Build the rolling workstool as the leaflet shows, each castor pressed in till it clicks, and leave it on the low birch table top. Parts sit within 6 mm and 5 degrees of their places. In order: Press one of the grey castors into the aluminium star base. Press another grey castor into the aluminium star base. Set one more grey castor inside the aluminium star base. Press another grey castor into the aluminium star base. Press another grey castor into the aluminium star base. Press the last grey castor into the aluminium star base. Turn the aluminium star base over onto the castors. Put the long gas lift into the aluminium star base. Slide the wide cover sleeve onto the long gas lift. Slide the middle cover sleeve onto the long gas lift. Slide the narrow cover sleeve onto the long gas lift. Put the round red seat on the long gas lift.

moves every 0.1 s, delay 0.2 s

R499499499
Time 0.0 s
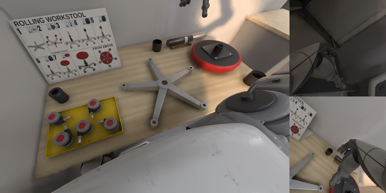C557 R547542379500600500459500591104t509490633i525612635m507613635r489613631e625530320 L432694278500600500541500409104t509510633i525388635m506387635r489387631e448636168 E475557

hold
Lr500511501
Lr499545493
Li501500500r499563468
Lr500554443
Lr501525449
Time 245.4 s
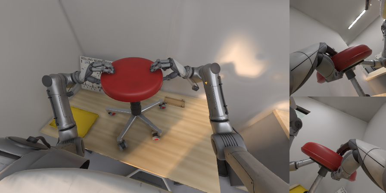C549 R513582357408539499461408499058t512510634i527584635m509585636r489547560e585619283 L458585355593536501464593499055t514476632i526404638m509405635r491406630e413637286 E516549

Rt498548490 Lt497456483
R500502499t498547490 Lt497456483
Rt498525498i499483497m498482495 L504505498t497477494i499513500m499515498r500504500
Rt500499500i500499500m500499500 Lt500501500i500501500m500501500r500501500
Ri500501500m500501500 Li500500501m500501500r500499500
Lm500501500
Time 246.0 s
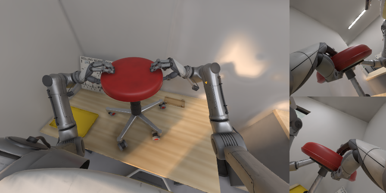C549 R513582357408539499461408498058t512511634i527585635m509585636r489547560e585618283 L458585355593536501464593500055t514476632i526403637m509405635r491406630e413637286 E516549

Rt500501500i500499500m500499500 Lt500501500i500501500m500501500
Ri500499500m500499500 Lt500501500i500501500r500500501
Rt499496500i499503500m500503500r500500501 Lt499505500i500498500m500498500r500497500
Rt499491500i499511500m499511500r500498505 Lt498513501i499492499m499494501r499493501
Rt498487500i498516500m498516499r500497507 L503502498t497519501i498490497m498490501r498490500
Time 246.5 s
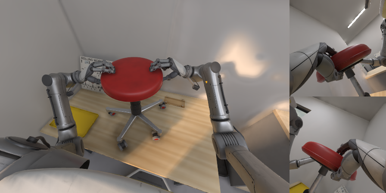C549 R513582357409542499458409499065t512507634i527588635m509589636r489547560e586618283 L458585355593538501462593499061t514478632i527399637m509401634r491402630e412637286 E516549

Rt498489500i499514499m498515499r500497507 Lt497518501i498491497m498491501r497491500
Rt499496500i500506500m499506500r500499506 Lt498512501i499496499m498496501r499498500
Rt500501500i501500500r500500506 Lm500502500r500502500
Rt501503500i500498500m500498500 Lm500504500r500504501
Rt500503500r500500504 Lm500504500
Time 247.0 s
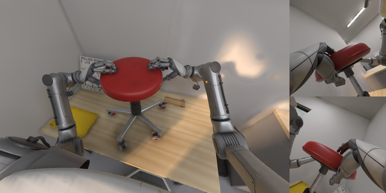C549 R513583357410543499457410499096t509493634i525605635m507606635r489543568e587618283 L458586355592539501461592499093t510500634i524391636m506390636r489391631e412637286 E516549

Rt500503500r500500503 Lm500504500r500502500
hold
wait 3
Rr501500500 Li500501501
Li500502501m500502500
Li500503501
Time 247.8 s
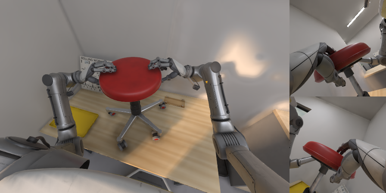C549 R513583357410543499457410499089t510499634i525603635m507604635r489543573e587618283 L458586355592540501460592499094t510502634i525388635m506395636r489396631e412637286 E516549

Li500503500
Rr499500500
Li500502500
Li500502500
Li500503500m500503500
